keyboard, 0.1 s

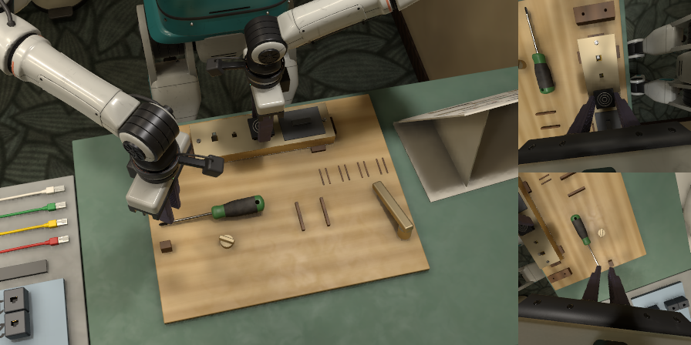R -126 952 407, 0 100 0, -33 0 -94, 18. L 32 1035 628, 0 100 0, -22 0 98, 45. Base. Camera 1904, 2 89 45, 100 -3 0

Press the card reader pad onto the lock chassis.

L> f1 x9
